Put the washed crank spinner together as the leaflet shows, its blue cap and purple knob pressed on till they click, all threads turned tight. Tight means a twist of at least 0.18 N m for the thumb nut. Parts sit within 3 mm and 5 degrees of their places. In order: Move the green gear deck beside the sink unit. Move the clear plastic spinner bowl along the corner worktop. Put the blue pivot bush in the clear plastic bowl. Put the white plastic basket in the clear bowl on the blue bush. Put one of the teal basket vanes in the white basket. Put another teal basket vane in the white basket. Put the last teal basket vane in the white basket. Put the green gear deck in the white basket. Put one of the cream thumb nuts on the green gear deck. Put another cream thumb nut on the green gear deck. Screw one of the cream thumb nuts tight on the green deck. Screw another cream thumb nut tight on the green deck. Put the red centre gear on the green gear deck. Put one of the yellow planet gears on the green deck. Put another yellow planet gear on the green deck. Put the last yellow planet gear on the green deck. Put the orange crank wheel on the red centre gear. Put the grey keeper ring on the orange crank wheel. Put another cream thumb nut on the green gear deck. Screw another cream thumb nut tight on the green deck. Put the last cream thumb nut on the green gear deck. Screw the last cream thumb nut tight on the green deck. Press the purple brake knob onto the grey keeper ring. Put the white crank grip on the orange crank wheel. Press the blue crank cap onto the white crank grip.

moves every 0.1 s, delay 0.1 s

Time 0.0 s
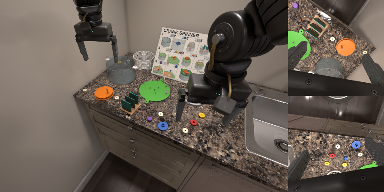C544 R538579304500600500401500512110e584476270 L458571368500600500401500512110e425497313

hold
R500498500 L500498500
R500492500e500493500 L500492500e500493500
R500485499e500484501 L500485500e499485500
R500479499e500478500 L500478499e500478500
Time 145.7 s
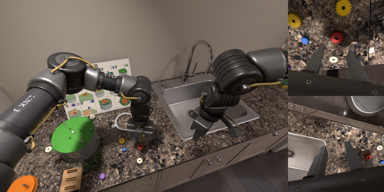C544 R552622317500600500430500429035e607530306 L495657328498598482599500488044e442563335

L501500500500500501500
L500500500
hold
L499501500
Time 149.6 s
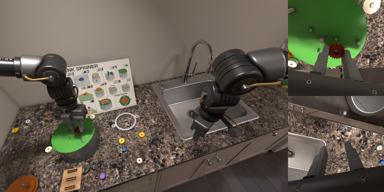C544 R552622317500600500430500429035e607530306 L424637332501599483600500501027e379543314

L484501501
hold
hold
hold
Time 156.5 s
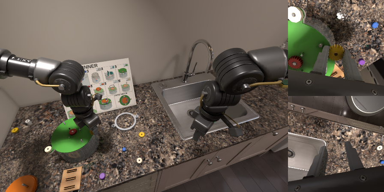C544 R551621317500600500430500429035e606530306 L440637330500600500581500441028e387541319

L448504489500487501500e459504466
L463508492500491501500
L481507497500495501500
L495502500
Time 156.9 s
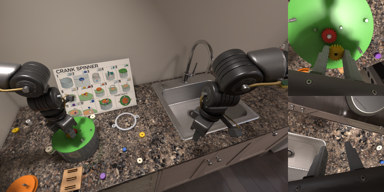C544 R552622317501600500430500429035e607530307 L419637326500600500590500457028e369543304

hold
hold
L500504500
L500508501
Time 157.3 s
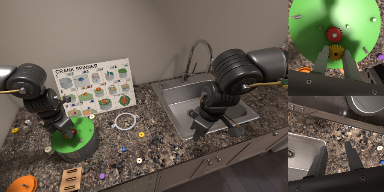C544 R551622317500600500430500429035e606530306 L417638325499600500591501459028e367543303

L500510501
L501509500
L501505500
L501502500
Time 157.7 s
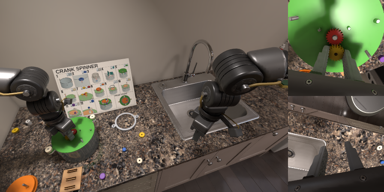C544 R552622317500600500430500429035e607530306 L417642326499600500591501459028e368546304

hold
hold
L500503500
L500506500
hold
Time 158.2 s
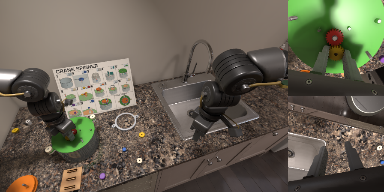C544 R552622317500600500430500429035e607530306 L417643326500600500591501458028e368546304

L501501500500500500510
L501500500500500500508
hold
hold
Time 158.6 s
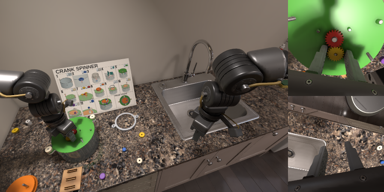C544 R552622317500600500430500429035e607530306 L417644326500600500591501458038e368547305

L500498500
L500487500
L505476501500501500508
L523475505500504500500
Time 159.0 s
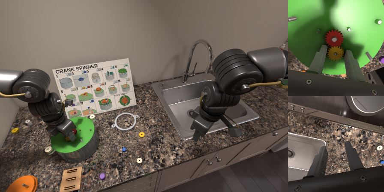C544 R551622317500600500430500429035e607530306 L417642326500600500591500459036e368546304

L544481510500507500500e537482530
L557494514499510500500e550488539
L561506516499511500500e557497540
L562515515500510500500
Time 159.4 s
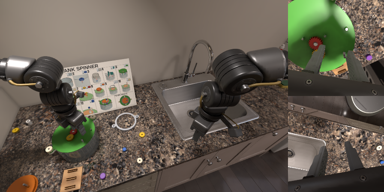C544 R552622317501600500430500429035e607530307 L433634330500600500587500450044e380539315

L560517514501510499500
L558520513500510499500
L557522513500510500500
L558523514500510500500e561516517
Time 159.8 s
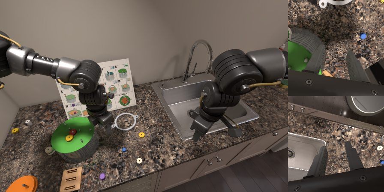C544 R551622317500600500430500429035e607530306 L458642336500600500578500438044e405544329

L558523514501510499500
L557523514501510499500
L555521513501509500500
L544518511500508500500
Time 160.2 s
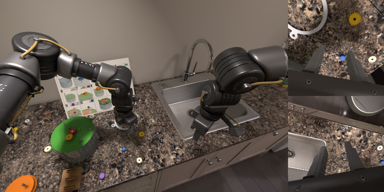C544 R551621317500600500430500429035e606529306 L482650342500600500568500427044e430550334

L532513508500506500500
L516507505501503499500
hold
hold
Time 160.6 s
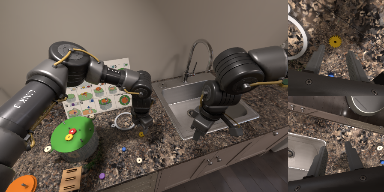C544 R551621317500600500430500429035e606529306 L497656346499600499562500421044e445556335

hold
hold
hold
L500510500
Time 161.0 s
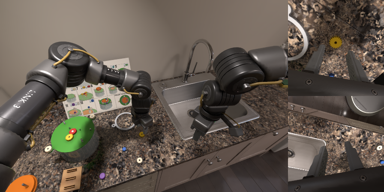C544 R552621317500600500430500429035e607529306 L497656346500600500562500421044e445556335

L499521500
L498526500
L498525501
L499521500
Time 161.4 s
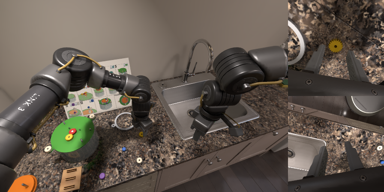C544 R551621317500600500430500429035e607529306 L496663346500600500562500421044e446561335

L500515500
L500508500
hold
hold
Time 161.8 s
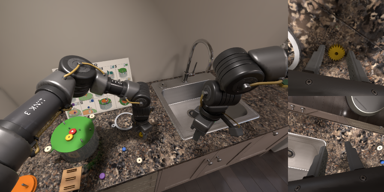C544 R551621317500600500430500429035e606529306 L496670346500600500562500421044e447566334

L500499500500500500460
L500499500500500500460
L500500500500500500460
hold
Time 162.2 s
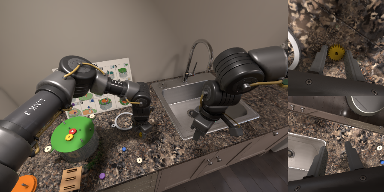C544 R551621317500600500430500429035e607529306 L496670346500600500562500421028e447566334

hold
hold
L492491498500499500500
L481482497
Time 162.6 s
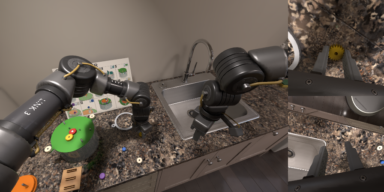C544 R551621317500600500430500429035e607529306 L496670346500600500562500421028e447566334

L465473496500499500500
L451469493499498500500
L444467492499498500500
L444468492500498500500e444470492
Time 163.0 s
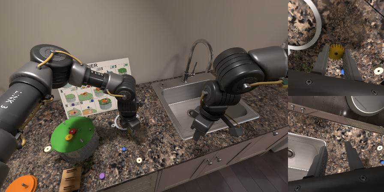C544 R551621317500600500430500429035e606529306 L480658344500600500564500423028e432558335

L444467493500498501500
L444467492499498501500
L445467492499498501500
L443469492499498500500
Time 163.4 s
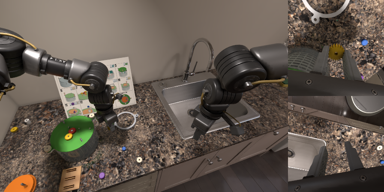C544 R551619317500600500430500429035e607528306 L457643340500600500566500425028e408545330

L440478492500498500500e445484471
L440489492500498500500e448492469
L450497493500498501500
L464501495499498501500
